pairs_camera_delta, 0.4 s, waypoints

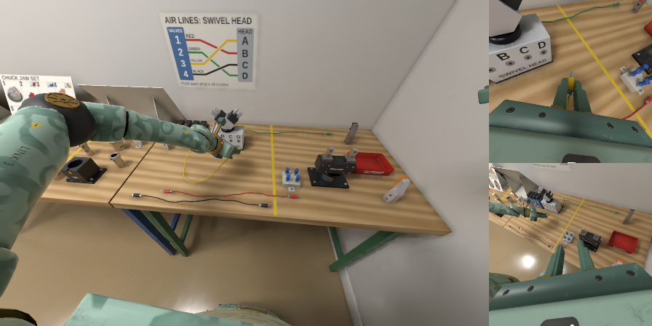R 380 -108 246, -41 -1 91, 85 -38 38, 26. L -36 -54 692, 52 10 85, 71 50 -50, 13. Base. Camera 1434, 0 -70 -71

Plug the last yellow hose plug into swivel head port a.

R: position x=+0 y=+0 z=+0 | L: position x=-86 y=-15 z=-5 rotation rx=-0.4 ry=-18.5 rz=-18.7 grip=-13
